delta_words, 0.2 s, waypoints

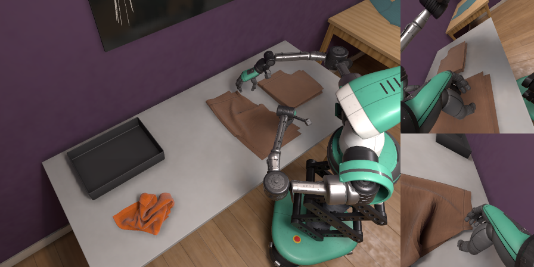R 255 1192 1196, 6 100 -1, -100 6 -1, 49, tips 15 15 125, 21 79 125, 4 79 125, -12 80 122, -27 81 109. L 421 1157 912, -1 100 -1, -50 -1 -86, 33, tips 15 -23 124, 21 -72 125, 4 -71 125, -12 -72 122, -27 -74 109. Base. Camera 1279, 0 80 60, 100 0 0

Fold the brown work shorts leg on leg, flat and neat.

R left 9 up 2 away 7 ccw 4 tipleft 1 close 1t500500500i500500500m500500500r500500500l500500500 L right 26 down 10 away 27 tipnear 1 cw 4 open 1t500500500i500500500m500500500r500499500l500500500 B500500500
